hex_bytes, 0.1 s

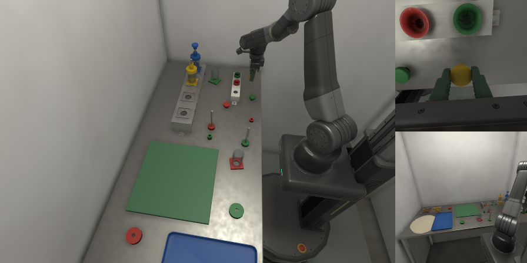R 279 767 984, 0 100 1, 14 -1 99, 32. Base. Camera 824, -2 78 62, 100 2 0

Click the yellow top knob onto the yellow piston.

87A7D6733800800800CCC800800800
